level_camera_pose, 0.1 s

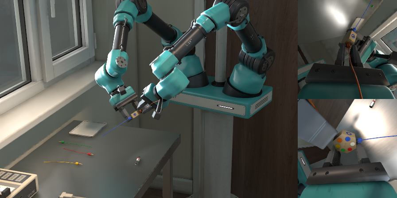R -74 714 1810, 54 77 -35, -80 33 -50, 44. L -37 671 1785, -63 65 42, -74 -67 -7, 15. Camera 1611, -1 34 94, 100 2 0
R481678703554577465420533450044 L491668696437565542426433493015

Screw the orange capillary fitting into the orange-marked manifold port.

R481678703554577465420533450034 L491668696437565542424436485015
